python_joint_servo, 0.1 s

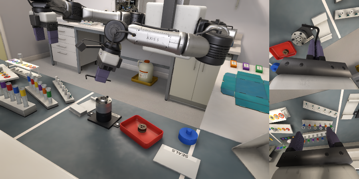R joints 97 44 -79 77 92 -106 31, 604 -326 239, 0 0 -100, -4 100 0, 70. L joints 90 13 -84 79 81 -78 25, 614 -32 147, 24 -22 -95, -67 -74 0, 3. Torso joints 220. Base. Camera 1070 363 414, -78 -43 -46, -51 86 6
right.servo_j([1.693, 0.769, -1.384, 1.345, 1.599, -1.857, 0.550])
right.gripper.move(0.070)
left.servo_j([1.564, 0.230, -1.467, 1.384, 1.407, -1.368, 0.429])
left.gripper.move(0.003)
torso.move(0.220)
base.move(0.000, 0.000, 0.000)

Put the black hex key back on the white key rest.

right.servo_j([1.693, 0.769, -1.384, 1.346, 1.600, -1.856, 0.551])
left.servo_j([1.564, 0.140, -1.491, 1.293, 1.403, -1.432, 0.573])
left.gripper.move(0.000)
